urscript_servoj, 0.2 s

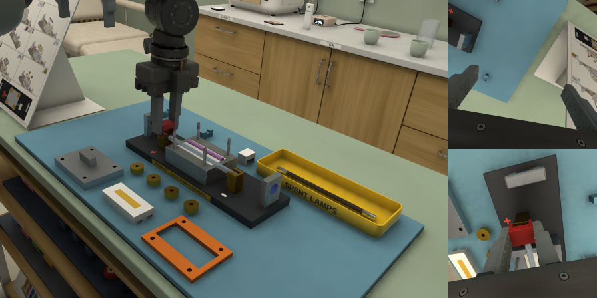R joints 104 8 -119 70 -70 26 -103, 607 -136 929, -6 1 -100, 96 -26 -7, 28. L joints 121 -7 -128 54 -76 48 146, 626 70 1098, 0 0 -100, 0 100 0, 110. Torso joints 713. Camera 50 -554 1258, 78 40 -48, 49 -87 7
servoj([1.8148, 0.1426, -2.0827, 1.2190, -1.2193, 0.4512, -1.7971]) # right
rq_move(190) # right
servoj([2.1065, -0.1212, -2.2280, 0.9369, -1.3217, 0.8454, 2.5545]) # left
rq_move(0) # left
set_torso([0.713])

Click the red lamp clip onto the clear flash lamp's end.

servoj([1.8167, 0.1726, -2.0598, 1.3091, -1.1947, 0.3508, -1.7320]) # right
rq_move(213) # right
servoj([2.1065, -0.1221, -2.2285, 0.9362, -1.3218, 0.8458, 2.5544]) # left
